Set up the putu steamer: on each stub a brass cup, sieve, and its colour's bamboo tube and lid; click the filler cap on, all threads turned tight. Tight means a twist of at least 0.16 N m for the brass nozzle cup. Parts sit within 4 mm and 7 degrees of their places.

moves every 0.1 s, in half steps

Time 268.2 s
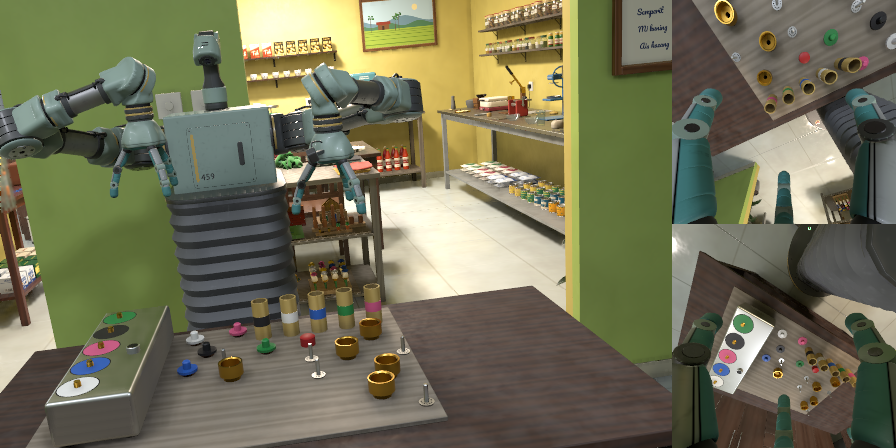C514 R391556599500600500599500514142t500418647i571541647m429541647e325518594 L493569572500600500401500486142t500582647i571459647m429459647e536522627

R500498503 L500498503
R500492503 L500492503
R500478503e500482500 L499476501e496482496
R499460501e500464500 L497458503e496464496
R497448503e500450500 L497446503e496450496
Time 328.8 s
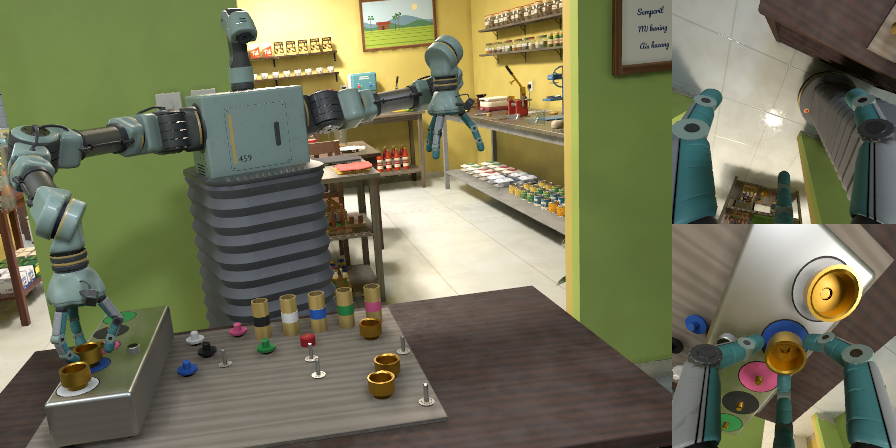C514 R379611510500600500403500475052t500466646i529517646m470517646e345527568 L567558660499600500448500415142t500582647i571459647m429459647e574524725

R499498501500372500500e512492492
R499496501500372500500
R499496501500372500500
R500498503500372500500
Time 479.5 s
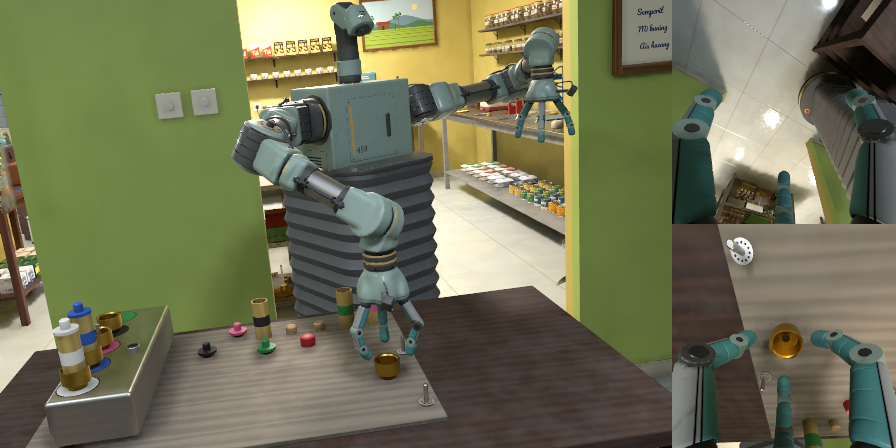C514 R512625517500600500412500547070t500457647i537521647m463522647e460534554 L638558690500600500464500407142t500582647i571459647m429459647e634526755

hold
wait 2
R496498502
R494498500
hold
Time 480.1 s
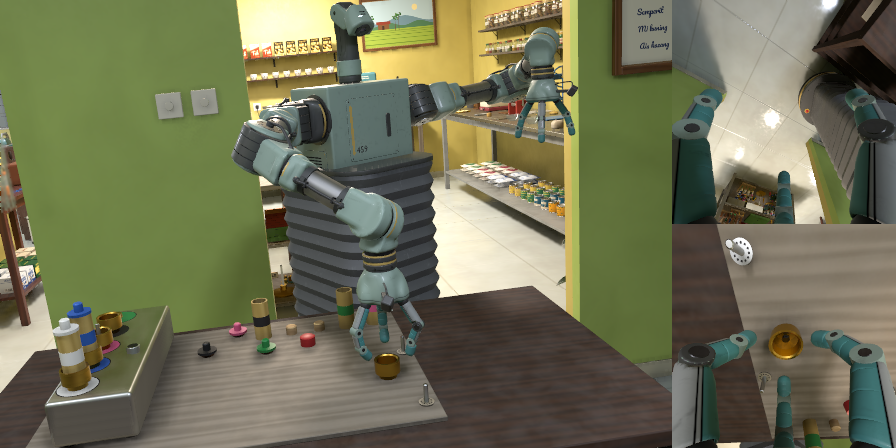C514 R511625517500600500412500547070t500457647i537521647m463522647e460535554 L638559690500600500464500407142t500582647i571459647m429459647e634526755

hold
hold
R497508503t500504500i496498500m504498500
R497518503t500505500
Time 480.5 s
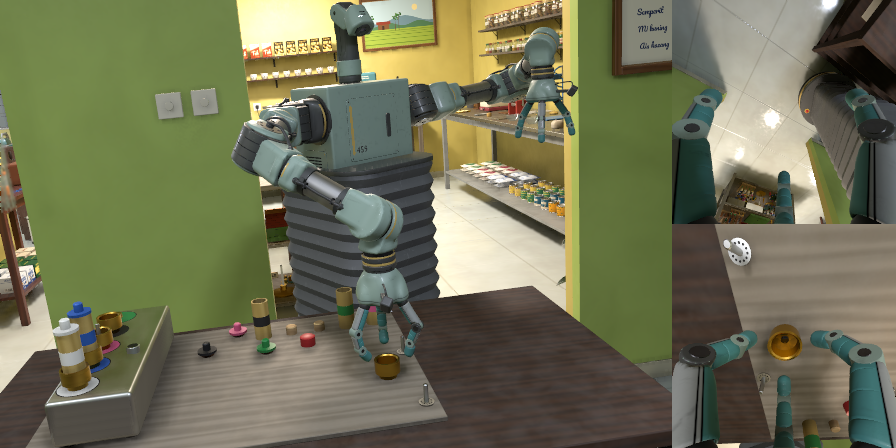C514 R511626517500600500412500547069t500457647i537521647m463521647e460535554 L638559690500600500464500407142t500582647i571459647m429459647e634526755

R497528503t500505500i496497500m504497500
R496530502t500505500i496497500m504497500
R497524500t500505500i496497500m505497500
R497518500t500505500i495498500m505498500
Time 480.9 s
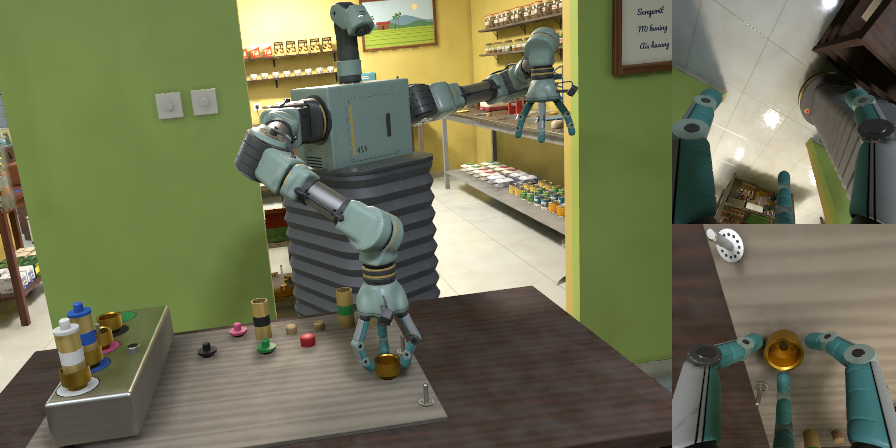C514 R511631517500600500412500547056t500464647i532518647m468518647e461538554 L638559690500600500464500407142t500582647i571459647m429459647e634526755

R499508501t500505500i495498500m505498500
Rt500505500i496498500m505497500
Rt500505500i496497500m504497500
Rt500505500i496497500m505497500
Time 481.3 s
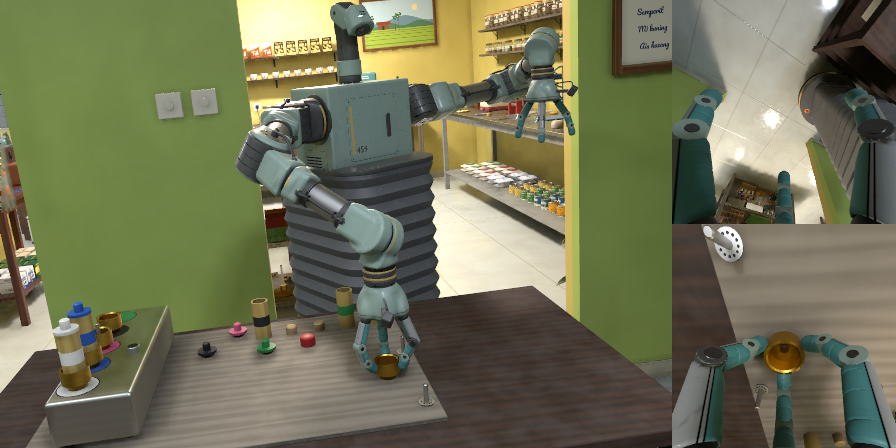C514 R511632517500600500412500547043t500471647i526515647m474515647e461539555 L638559690500600500464500407142t500582647i571459647m429459647e634526755

Rt500505500i496497500m505497500
R497494503500498500500t500504498i495497498m505497498
R494480503500494500500t500510496i487493494m513492494
R486462506500490500500t500516493i480489490m520488490
R458446516500484500500t500517493i479488490m521488489e453456503
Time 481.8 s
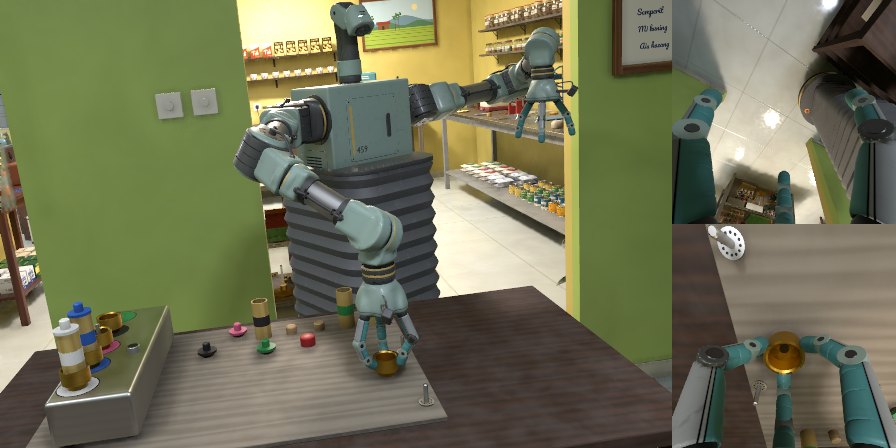C514 R510630518500600500410500544040t500472646i525514646m476514647e460537554 L638559690500600500464500407142t500582647i571459647m429459647e634526755

R427440528500476500500i480489491m520489490
R399444538500472500500t500516494
R386452544500470500500
R377460547500470500500m520488490e373484540
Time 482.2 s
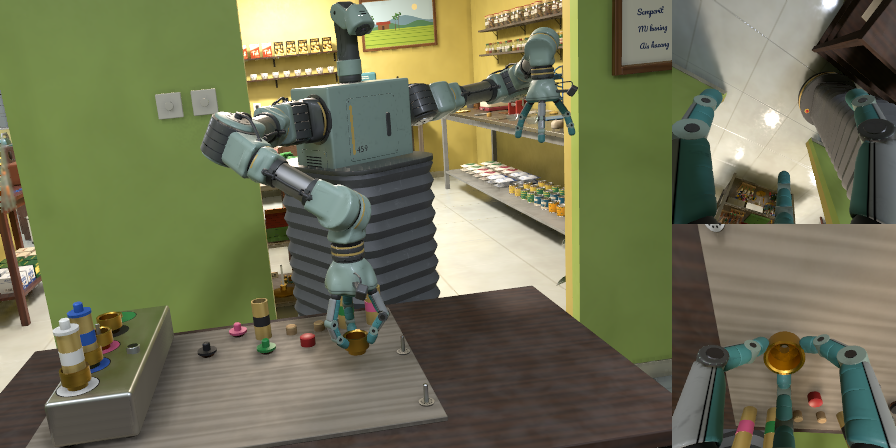C514 R495621523500600500405500530039t500473646i524514646m476514646e442529558 L638559690500600500464500407142t500582647i571459647m429459647e633526756

R376466546500470500500e376492548
R374470547500470500500e375506558
R377472547501470501500e382510565
R376472548501470501500
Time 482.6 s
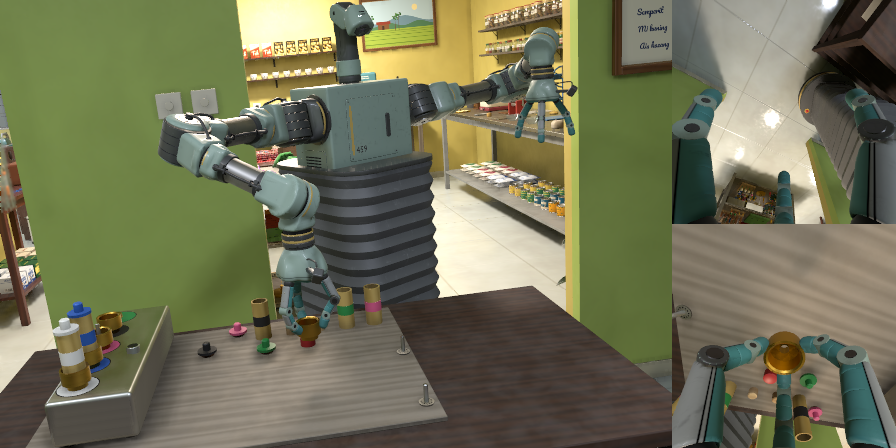C514 R473615531500600499401500512039t500473646i524514646m476514646e419529568 L638559690500600500464500407142t500582647i571459647m429459647e634526755

R376472546500470500500
R374472547500470500500
R376472548500468500500
R377472547501468501500
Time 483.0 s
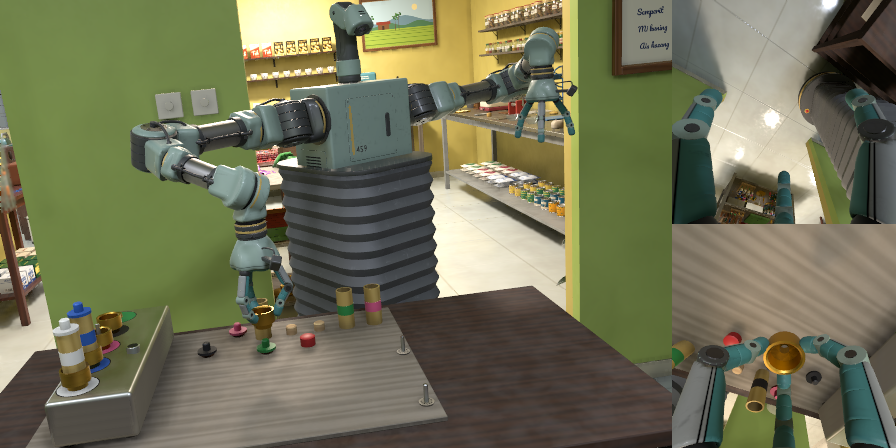C514 R451611539500600499400500493039t500473646i524514646m476514646e399533584 L638558690500600500464500407142t500582647i571459647m429459647e634526755

R377474547501470501500
R377472547501470501500
R376472548500470500500e443526603
R376472548500468500500e451518599
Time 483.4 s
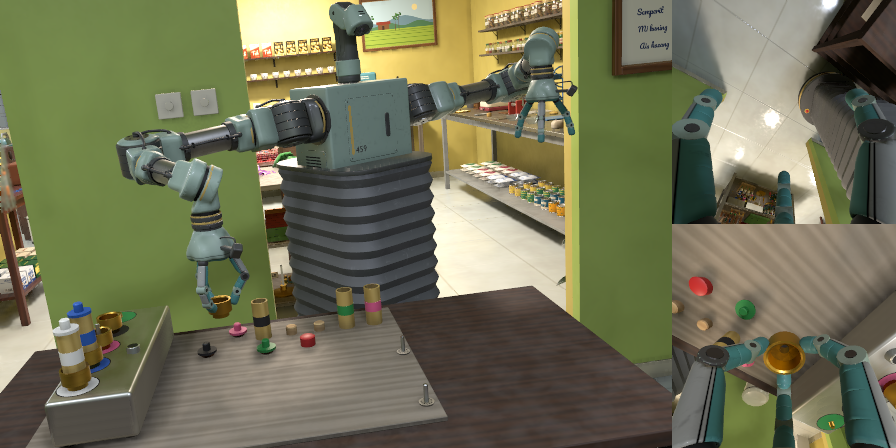C514 R429606547500600500403500475039t500473646i524514646m476514646e386538603 L638558690500600500464500407142t500582647i571459647m429459647e634526755

R374472547499468501500e458510598
R374472547500468503500e466498589
R376472546500470503500e472492586
R377474547501470501500
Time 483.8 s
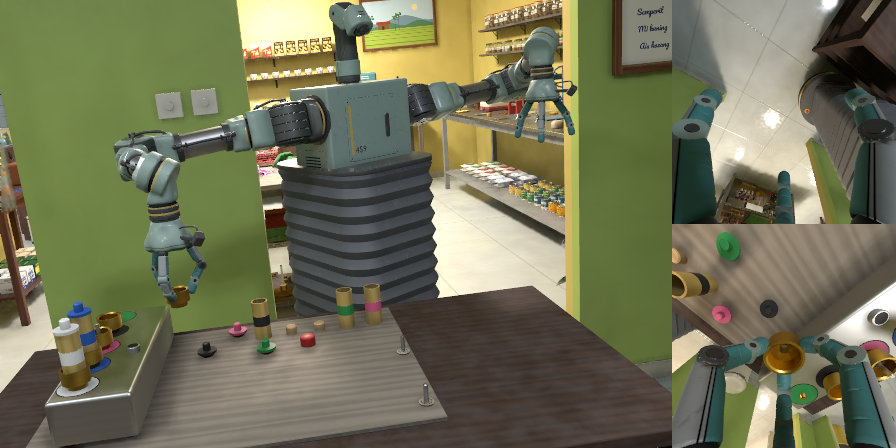C514 R407602555500600500410500457039t500473646i524514646m476514646e379539620 L638558690500600500464500407142t500582647i571459647m429459647e634526755

R376478548500470500500
R376482548500468500500
R379488545500468500500e489480558
R394500541499468501500
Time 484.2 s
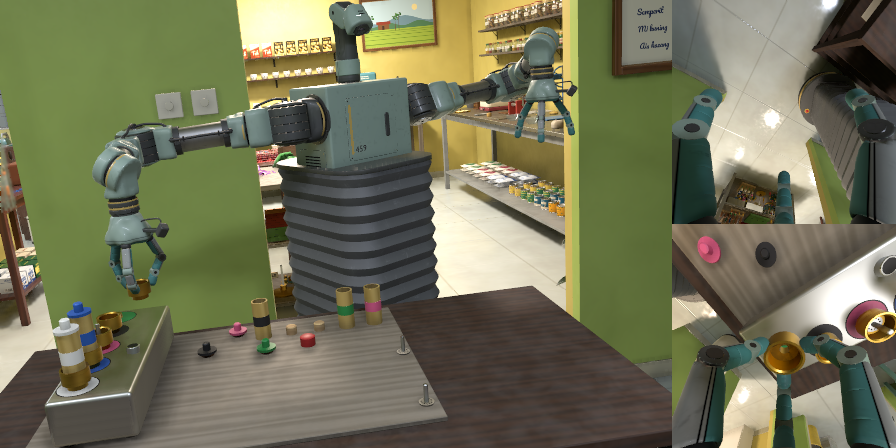C514 R385599563501600500420500440039t500473646i524514646m476514646e376535633 L638558690500600500464500407142t500582647i571459647m429459647e634526755

R413514534499470501500
R444524522499476501500
R472526512501484501500
R490518505
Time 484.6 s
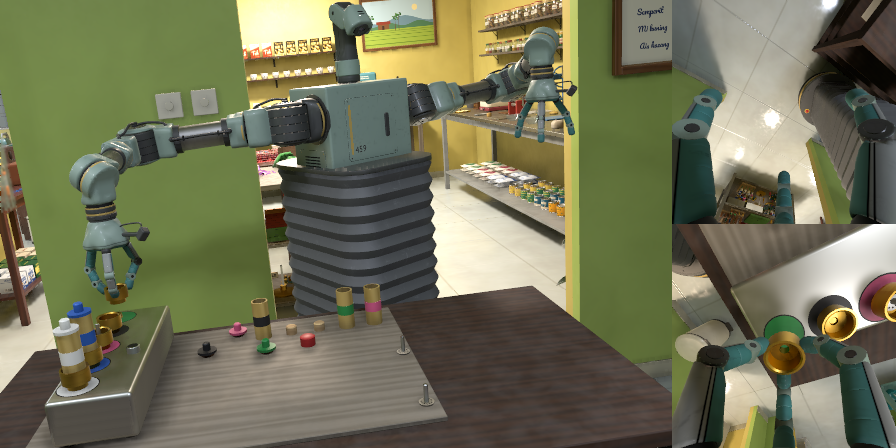C514 R373603568500600500430500429039t500473646i524514646m476514646e376535638 L638558690500600500464500407142t500582647i571459647m429459647e634526755

R499508501500496500500
hold
hold
hold
hold
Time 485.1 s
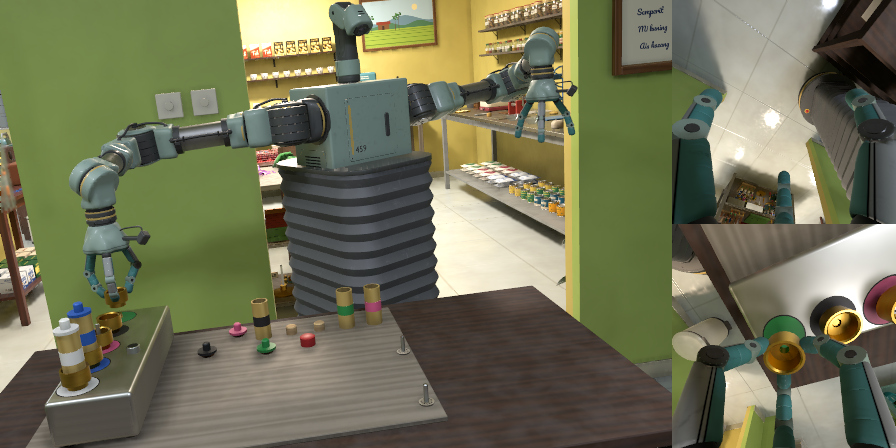C514 R373604568500600500431500428039t500473646i524514646m476514646e376535638 L638558690500600500464500407142t500582647i571459647m429459647e634526755

hold
R500496503
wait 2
R499504504
R499510504
R497516503e501518499
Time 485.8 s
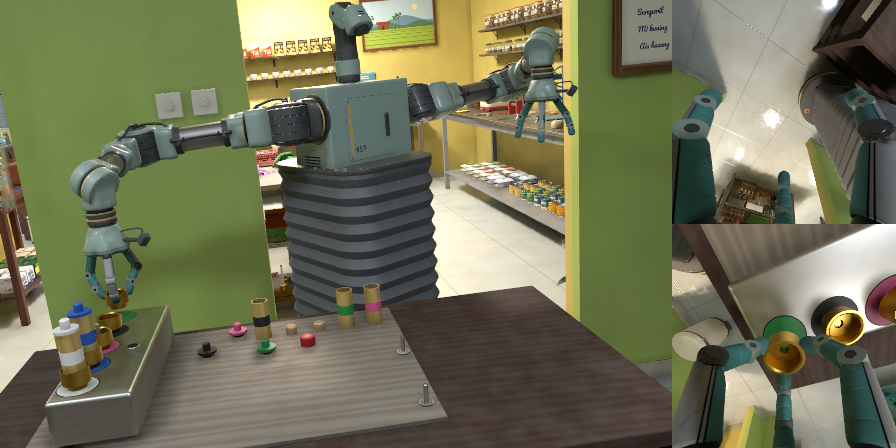C514 R373605568500600500431500428039t500473646i524514646m476514646e376535638 L638558690500600500464500407142t500582647i571459647m429459647e634526755

R499518501e501518499
R499518501
R500516503
R500510503
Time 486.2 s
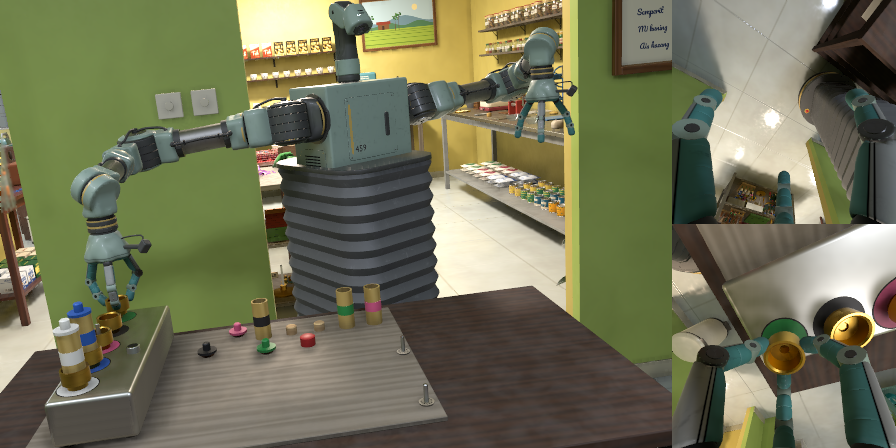C514 R372609568500600500431500428039t500473646i524514646m476514646e376538637 L638558690500600500464500407142t500582647i571459647m429459647e634525755

R500506503500508500500
R500504503500546500500
R500500503500590500500e502524504
R500500503500622500500e503536506
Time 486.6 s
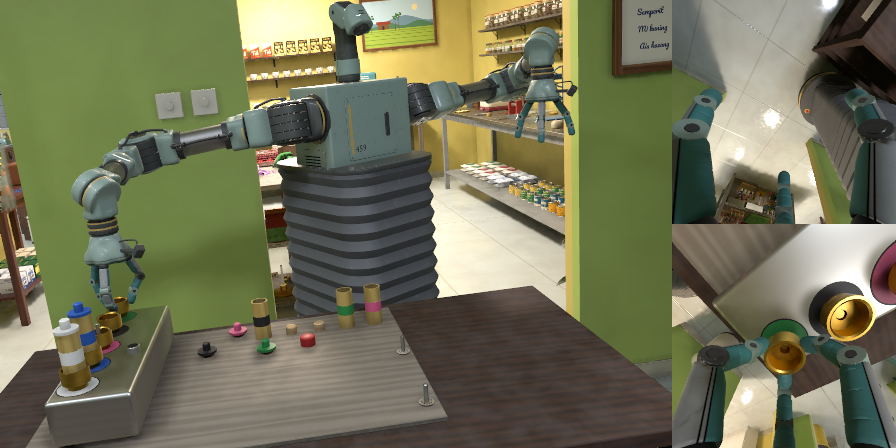C514 R373610568500600500411500454039t500473646i525514646m476514646e376540637 L638558690500600500464500407142t500582647i571459647m429459647e634525755

R500500503500634500500
R500500503500636500500e506542503
R499500504500636500500
R499500504500636500500e509546503
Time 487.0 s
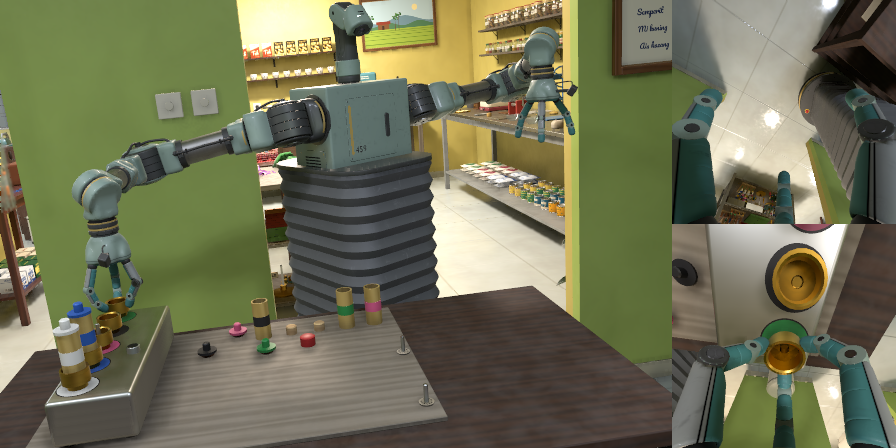C514 R373610568500600500406500535039t500473646i525514646m477514646e377547638 L638558690500600500464500407142t500582647i571459647m429459647e634526755

R499500504500636500500
R499500504500638500500
R499500504500638500500e503512497
R499500504500638500500m518487491e500500500
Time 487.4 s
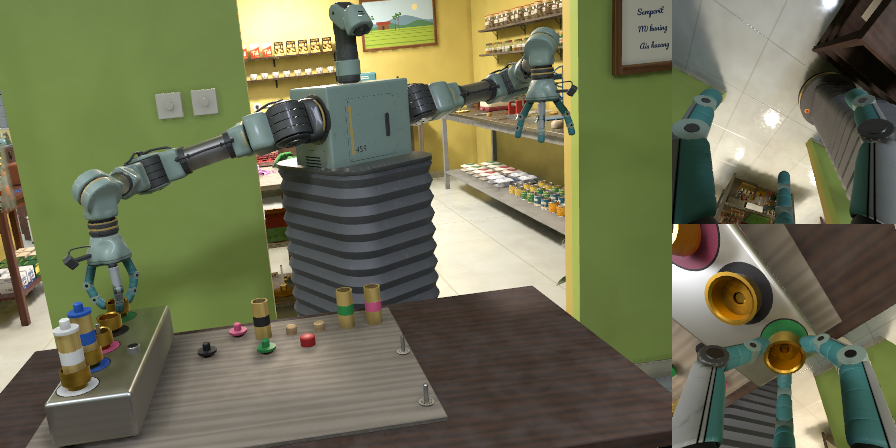C514 R373610568500600500453500588039t500473646i525514646m477514646e378553638 L638558690500600500464500407142t500582647i571459647m429459647e634526755

R499500504500636500500
R499500504501636499500e500500500
R499500504501636499500e500500497
R499500504501636499500e499494499
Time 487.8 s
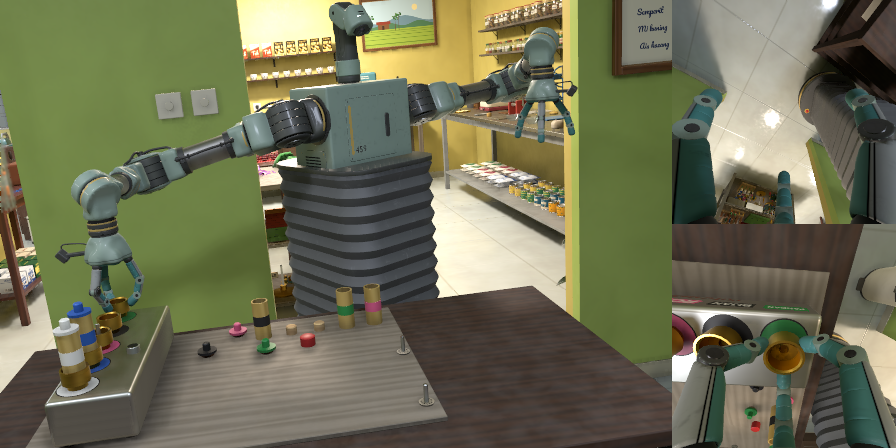C514 R373610568500600500534500594039t500472646i525513646m476513646e378552638 L638558690500600500464500407142t500582647i571459647m429459647e634526755

R500500506500638500500e500500500
R500500506500638500500e500500500
R500500506500638500500e500500500
R499500504501636499500e500500500
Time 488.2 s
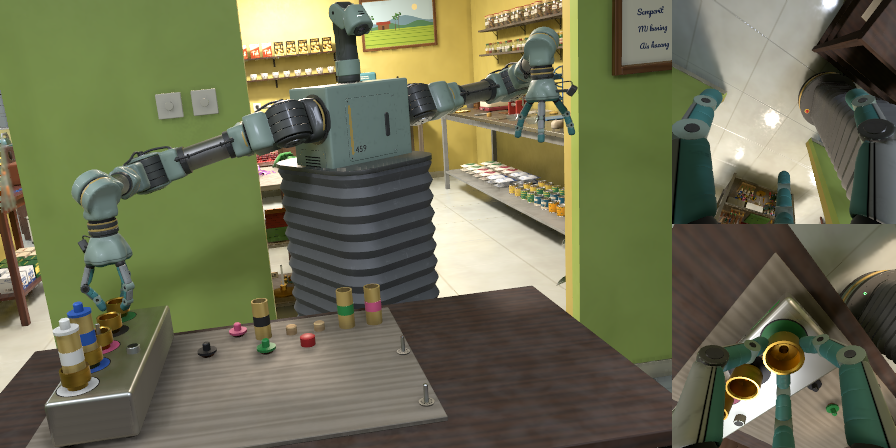C514 R372610568500600500596500528039t500472646i524514646m476513646e378552638 L638558690500600500464500407142t500582647i571459647m429459647e634526755

R500500506501636499500e500502500
R500500506501636499500e500502500
R500500506501636499500e500502500
R499500504500636500500e500500500
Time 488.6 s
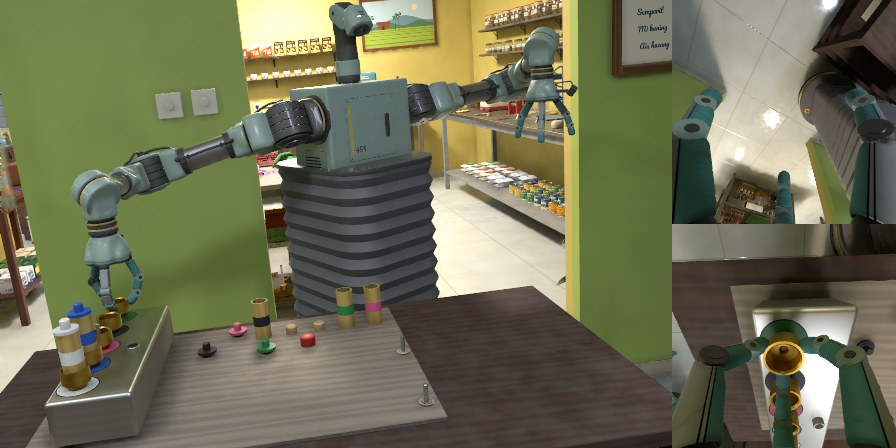C514 R372610568500600500590500457039t500472646i524514646m475513646e378553638 L638558690500600500464500407142t500582647i571459647m429459647e634526755

R499500504500638500500e501504501
R500500506500638500500e501504501
R500500506499638499500e500502503
R500500503499636499500
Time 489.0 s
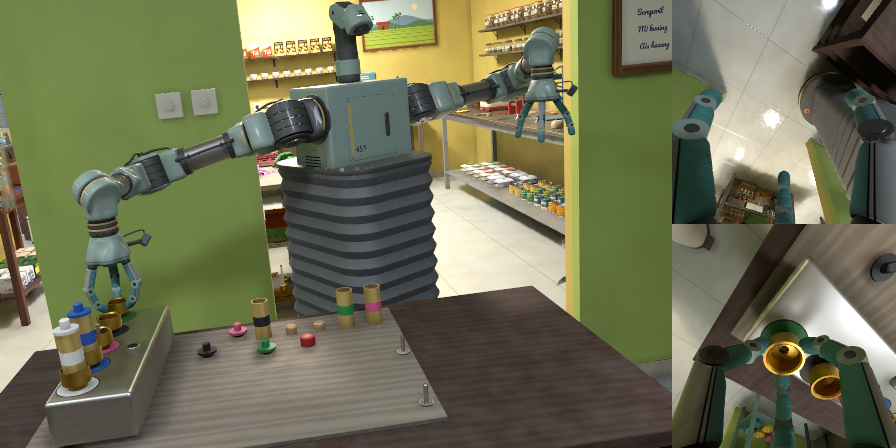C514 R372610568500600500518500402039t500473646i524515646m475513646e378553638 L638558690500600500464500407142t500582647i571459647m429459647e634526755

R500500503499634499500m521489490
R500500503501624499500
R499500504501614499500e517552494
R499500504500592500500e524568489
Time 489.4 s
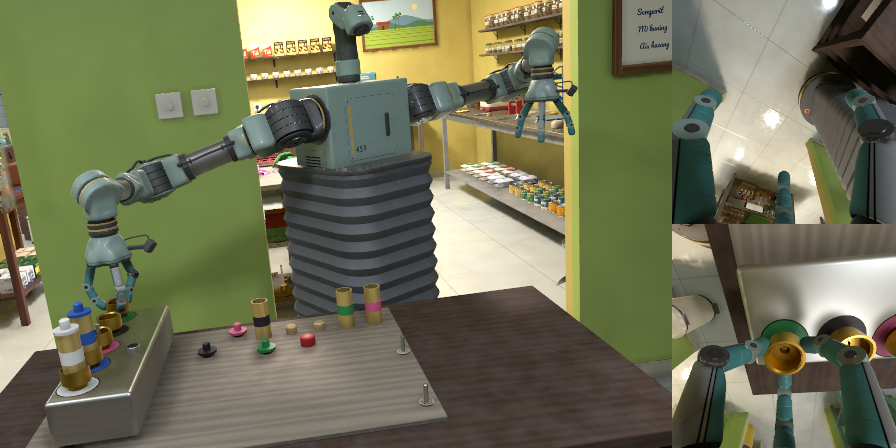C514 R372610568500600500447500415039t500473646i525514646m476515646e380558637 L638558690500600500464500407142t500582647i571459647m429459647e634526755

R500500503500558500500
hold
hold
hold
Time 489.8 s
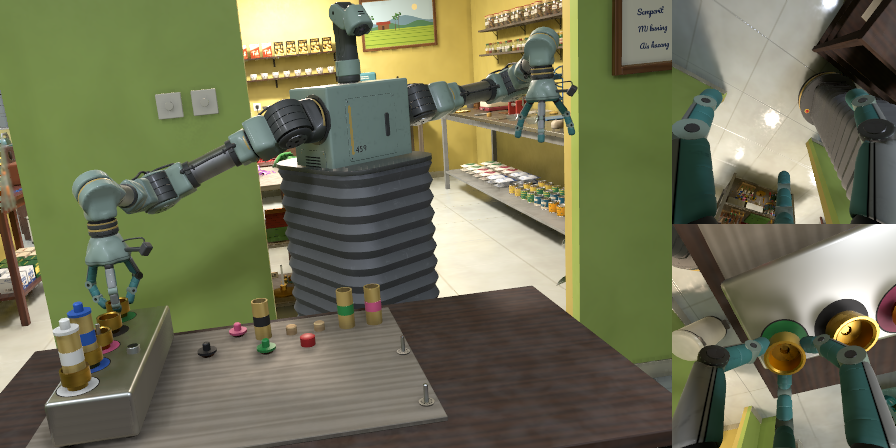C514 R373610568500600500433500426039t500473646i525514646m476515646e382564636 L638558690500600500464500407142t500582647i571459647m429459647e634526755

R500500503500496500500t500513495i483490492m517489492
R500500503500486500500t500505498i493496497m507495497
R500500503500448500500t500499500i501500500m500501500
R500500503500408500500t500498500i502500500m499501500
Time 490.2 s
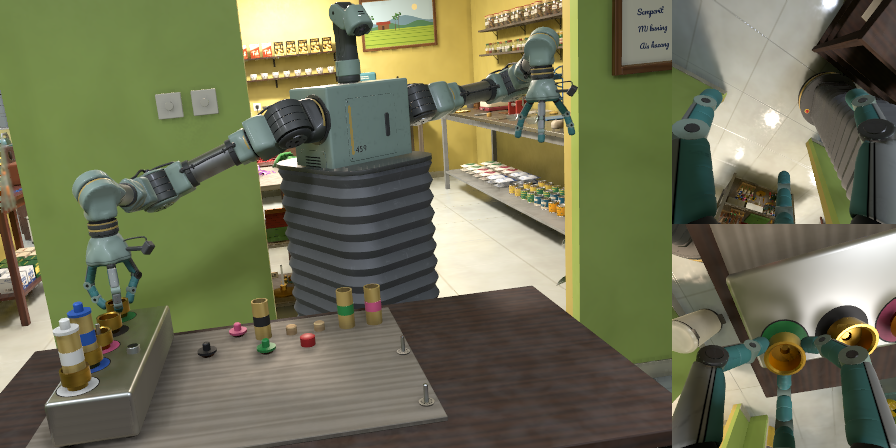C514 R373610568500600500446500416042t500472646i525516646m474515646e382563637 L638558690500600500464500407142t500582647i571459647m429459647e634526755

R499500504500378500500t500497500i503501500m498502500
R497498503500368500500t500496500i503501500m498502500e481438509
R499498501499368499500
R500496500499368499500m499501500
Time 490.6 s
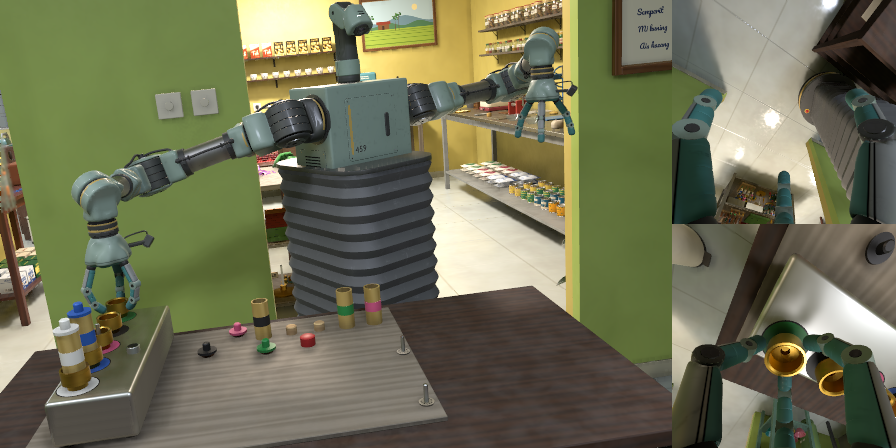C514 R372611568500600500522500402049t500468646i529517646m472517646e379554638 L638558690500600500464500407142t500582647i571459647m429459647e634526755

R500498500499368499500t500498500m499500500
R499496501500368500500m499500500
R500498503500370500500
R500498503500370500500m499500500e494460497
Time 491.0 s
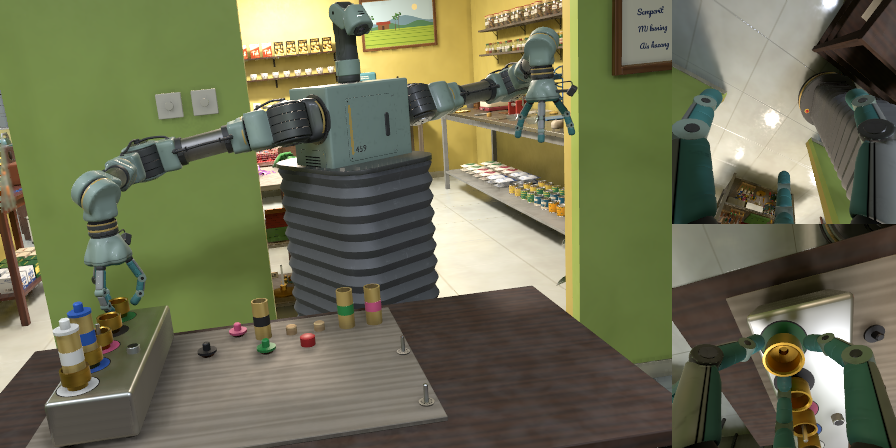C514 R372610568500600501580500440051t500466646i529517646m471517646e377545638 L638558690500600500464500407142t500582647i571459647m429459647e634526755

R500498503499368499500
R499496501499368499500e497470497
R499496501499368501500
R499498501499368501500e498472496
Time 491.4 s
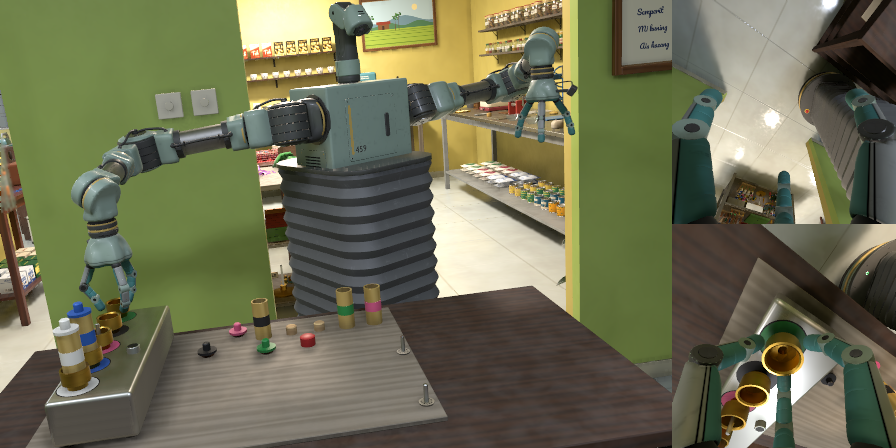C514 R372610568500600500597500526051t500466646i529517646m471517647e376539637 L638558690500600500464500407142t500582647i571459647m429459647e634526755

R500498503500368500500
R500498503500368500500
R499498501500370500500e500472494
R499498501500368500500
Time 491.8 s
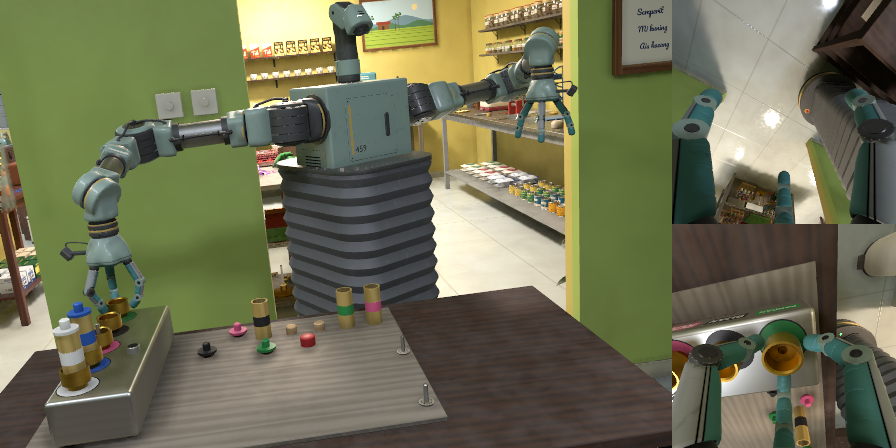C514 R373611568500600501548500588051t500466646i529517646m471517647e376533636 L638558690500600500464500407142t500582647i571459647m429459647e634526755

R500496503500368500500e500482494
R500496503500368500500
R500498503499368499500
R500498503500368500500e501480493
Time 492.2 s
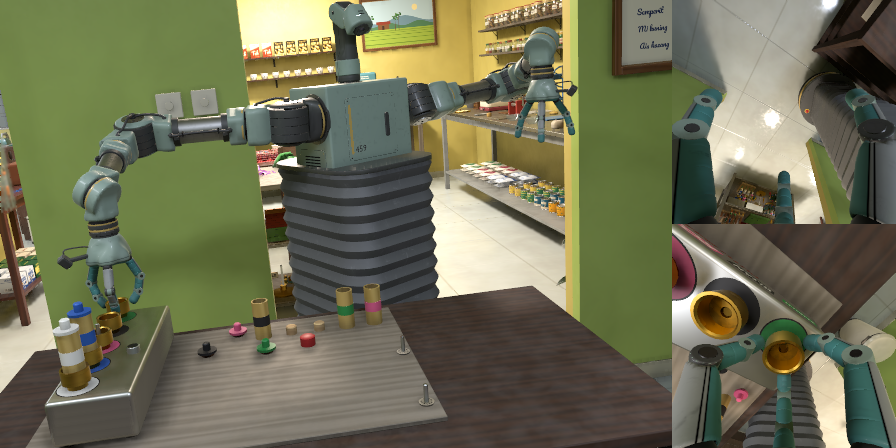C514 R373611568500600500470500595051t500466646i529517646m471517647e376529634 L638558690500600500464500407142t500582647i571459647m429459647e634526755

R499498501500368500500
R499498501500368500500
R499498501500368500500e503480494
R500498503500368500500
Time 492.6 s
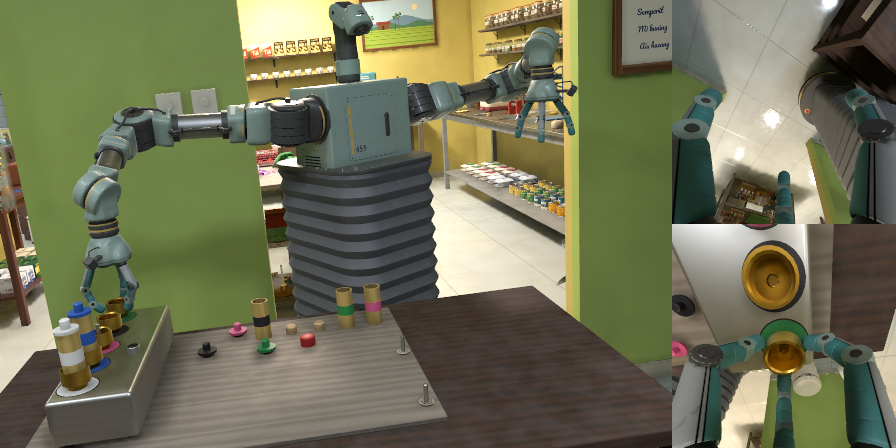C514 R373611568499600500410499544051t500466646i529517646m471517647e377525633 L638558690500600500464500407142t500582647i571459647m429459647e634526755

R500496503499368499500e501488496
R500496503499370499500
R497496503500370500500e501490496
R497498503500368500500
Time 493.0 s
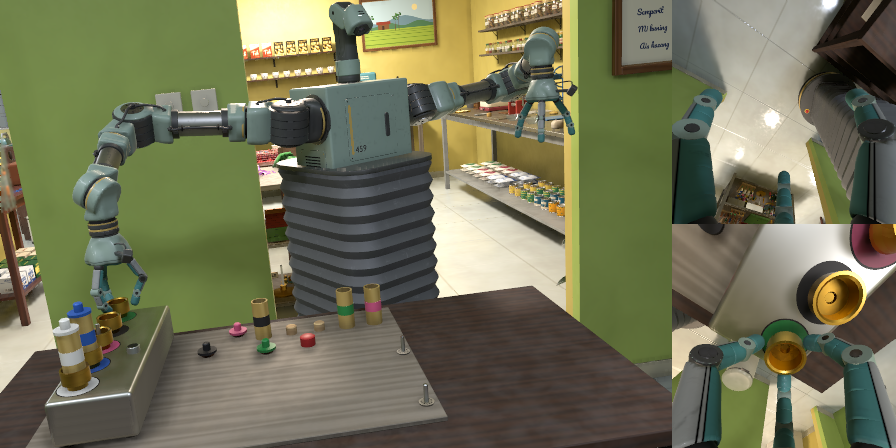C514 R373610568500600500406500466051t500466646i529517646m471517647e377522632 L638558690500600500464500407142t500582647i571459647m429459647e634526755

R499498501500368500500
R500498503500376500500e503488494
R500498503500412500500
hold
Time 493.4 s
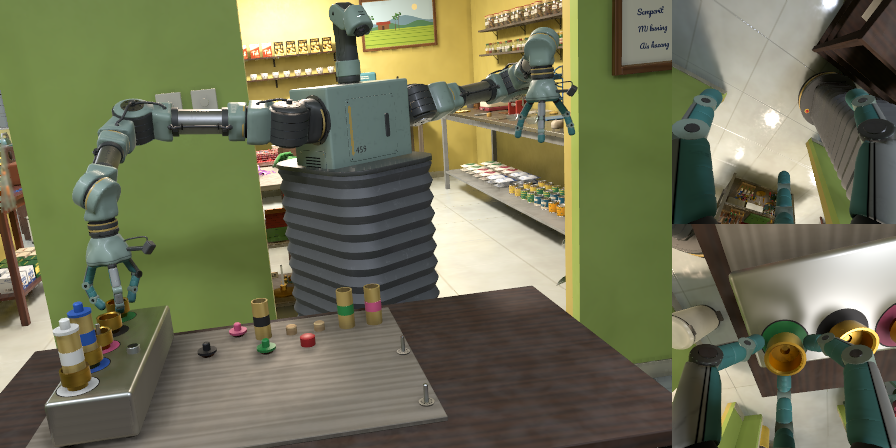C514 R373611568500600500444500417051t500466646i529517646m471517647e377520631 L638558690500600500464500407142t500582647i571459647m429459647e634526755

hold
hold
hold
R499498501500504500500t500503500i497498500m503498500
R500498500500514500500t500504500i496498500m504497500
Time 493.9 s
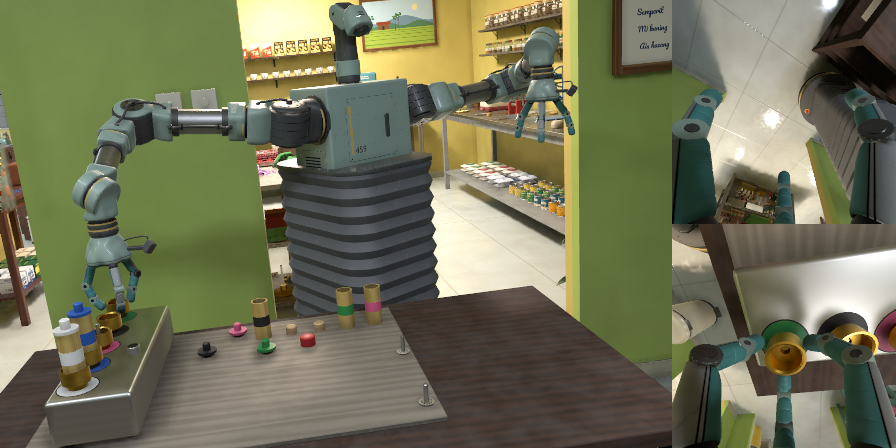C514 R372610568500600500449500414050t500467646i528517646m471517647e377520631 L638558690500600500464500407142t500582647i571459647m429459647e634526755

R500498503500552500500t500504500i496498500
R500498503500592500500t500504500i496498500m504498500e497512506
R500498503500620500500t500501500i497498499m503498499
R500498503500632500500t500507498i489494496m511493496
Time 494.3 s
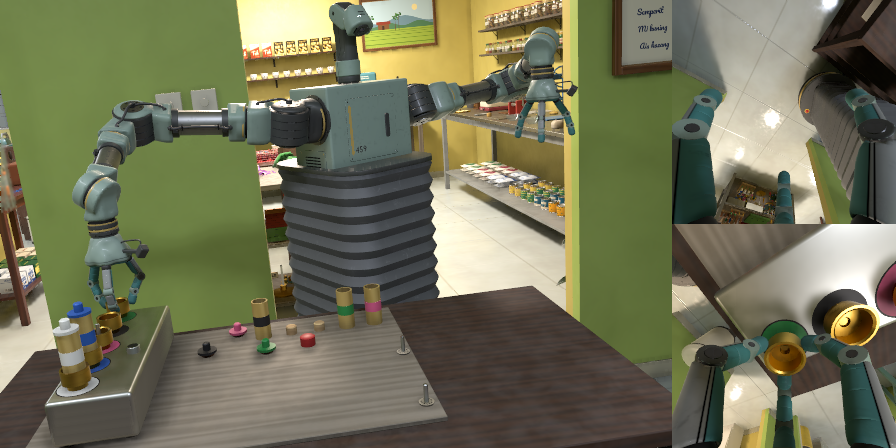C514 R373610568500600500416500445044t500471646i526515647m474516647e377521632 L638558690500600500464500407142t500582647i571459647m429459647e634526755

R500498503500634500500t500513495i481490492m518489492e497514506
R500498503500636500500t500515494i479489490m519488490
R500498503500636500500e497518509
R499498504500636500500t500513495m518489491
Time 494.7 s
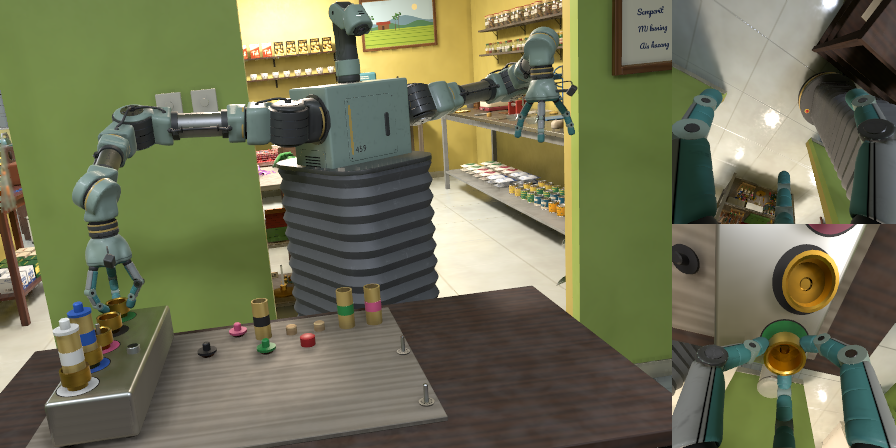C514 R373611568500600500401500514040t500472646i526514646m476514646e377524632 L638558690500600500464500407142t500582647i571459647m429459647e634526755

R499496504500634500500e497520509
R500496503500634500500i480491491
R500496503500636500500e497522509
R499496504500636500500
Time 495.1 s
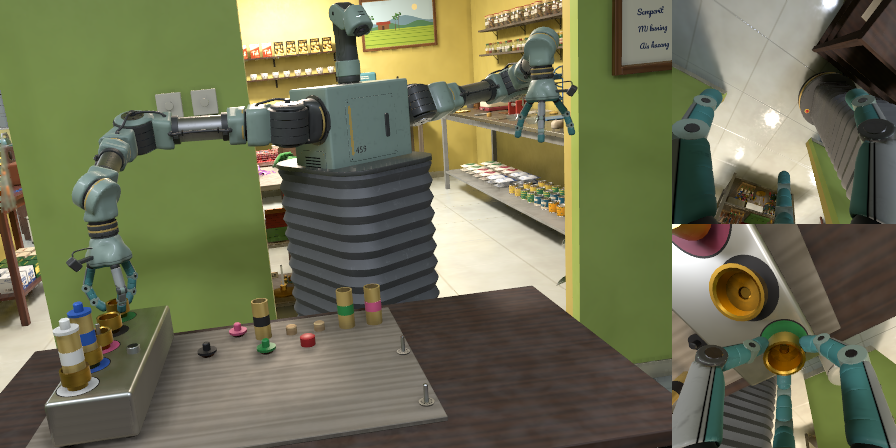C514 R373611568500600500452500588040t500472646i525513646m476514646e376527634 L638558690500600500464500407142t500582647i571459647m429459647e634526755

R499496504500636500500e497526506
R499496504501634501500
R500496503501634501500e500528508
R499496504500636500500
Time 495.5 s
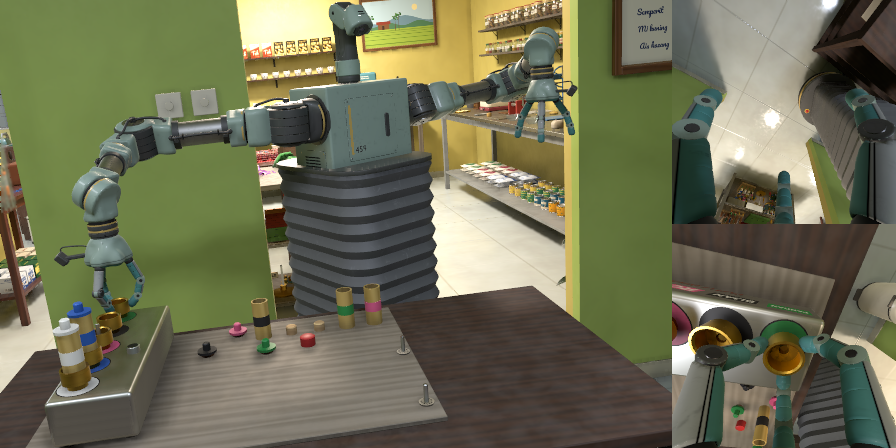C514 R372611568500600500522500598040t500472646i525513646m475513646e376531635 L638558690500600500464500407142t500582647i571459647m429459647e634526755

R499496504500636500500
R500496506500636500500e500530506
R500496506500634500500
R502498504500634500500
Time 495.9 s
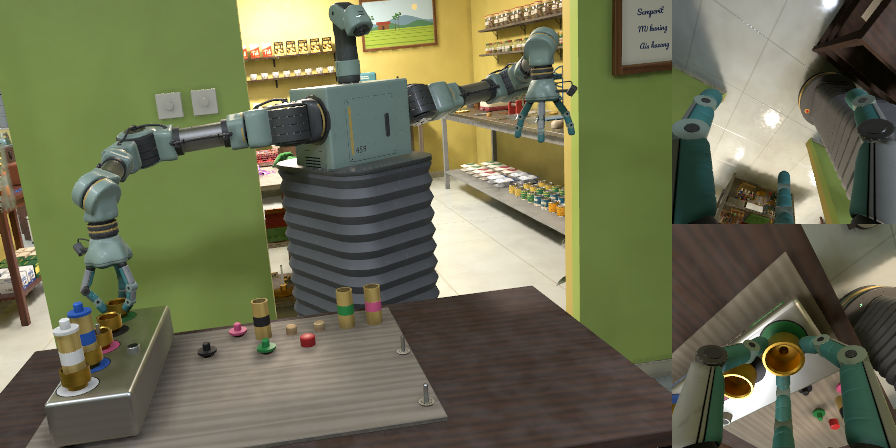C514 R372611568500600500591500541040t500472646i524514646m475513646e376537637 L638558690500600500464500407142t500582647i571459647m429459647e634526755

R502496504501634499500e503536503
R500496503501636499500
R500498503500636500500
R500496503500636500500e504536504
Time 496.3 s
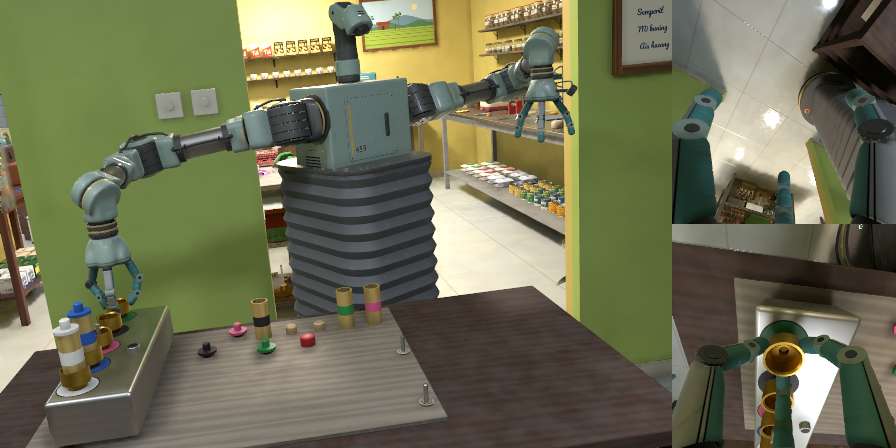C514 R372611568500600500592500461040t500472646i524514646m475513646e377543637 L638558690500600500464500407142t500582647i571459647m429459647e634526755

R502496504500634500500
R500496503499634499500t500514494i482489492m520491491e507544504
R500496503500636500500
R500496503500636500500
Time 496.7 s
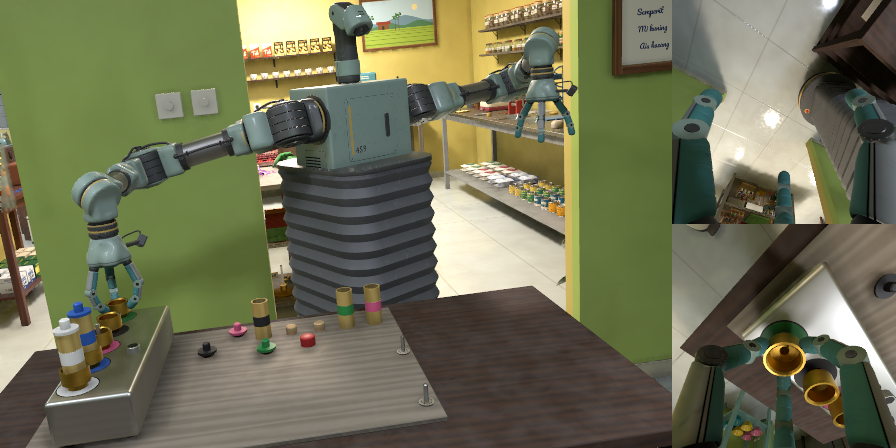C514 R372611568500600500534500406040t500473645i524514646m475514646e378550638 L638558690500600500464500407142t500582647i571459647m429459647e634526755

R500498503500636500500e511544500
R500498503500626500500
R500496503500588500500
R500496503500546500500
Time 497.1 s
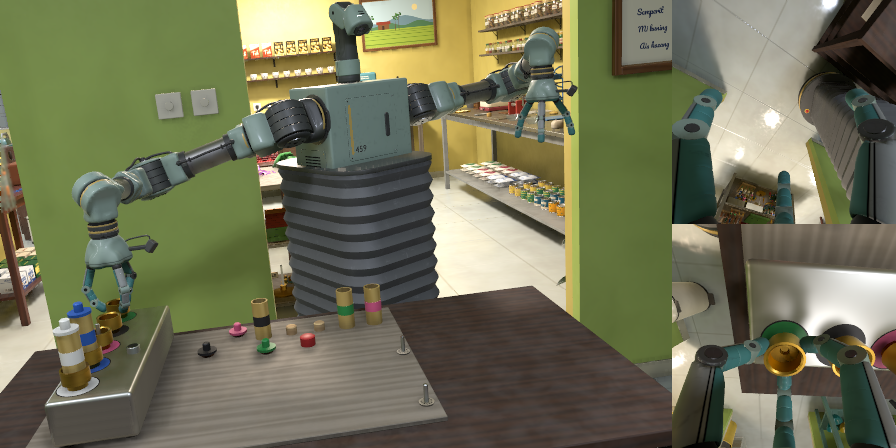C514 R372611568500600500461500408040t500473645i525514646m475515646e379556638 L638558690500600500464500407142t500582647i571459647m429459647e634526755

hold
hold
hold
R500496503500496500500t500510496i485492494m515492494
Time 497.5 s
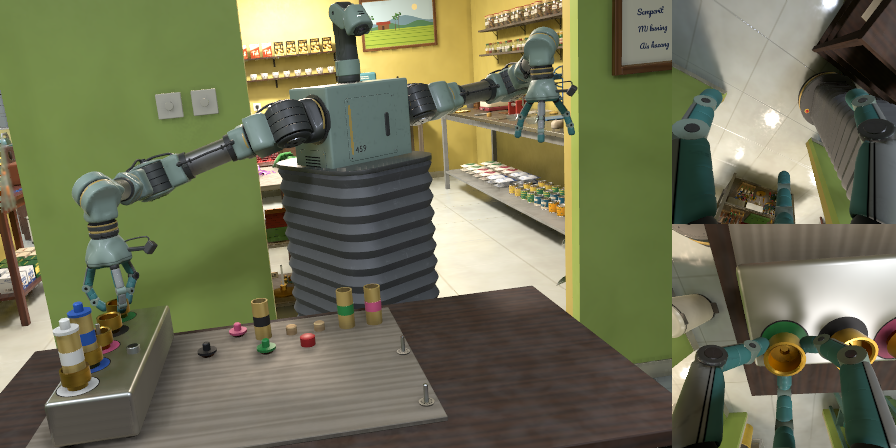C514 R372611568500600500455500411040t500473645i525514646m475515646e380557638 L638558690500600500464500407142t500582647i571459647m429459647e634526755

R500496503500486500500t500503499i495497498m505497498
R500496503500448500500t500499500i501500500m499500500
R500496503500406500500t500498500i502500500m499501500e493474502
R500498503500378500500t500497500i502501500m498502500
